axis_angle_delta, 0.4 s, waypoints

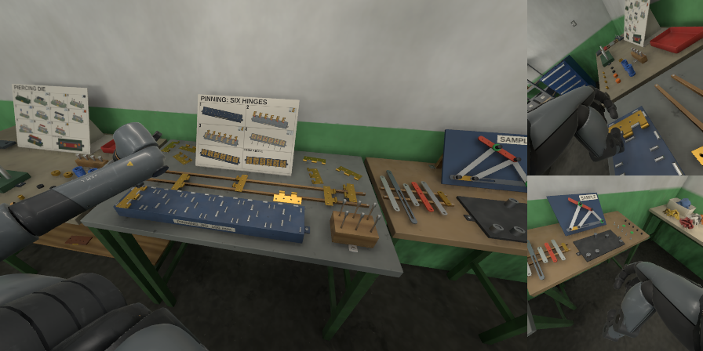R 519 -374 242, 0 43 -90, 77 -58 -28, 24, tips 17 19 107, 26 74 109, 6 44 75, -13 41 67. L 301 661 100, 5 9 -99, 45 -89 -6, 6, tips 17 -30 108, 25 -62 109, 6 -44 74, -13 -40 67. Base. Head 33 39. Camera 123 46 525, 66 42 -62, 54 -84 0

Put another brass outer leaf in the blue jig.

right position: 0.0 0.0 0.0; gripper: 2.4; thumb: 0.0 0.0 0.0; index: 0.0 0.0 0.0; middle: 0.0 0.0 0.0; ring: 0.0 0.0 0.0
left position: 0.0 0.1 8.5; rotation: 0.00 0.00 -1.00 28.3; gripper: 0.7; thumb: 0.0 0.0 0.0; index: 0.0 -0.1 0.1; middle: 0.0 0.0 0.0; ring: 0.0 0.0 0.0
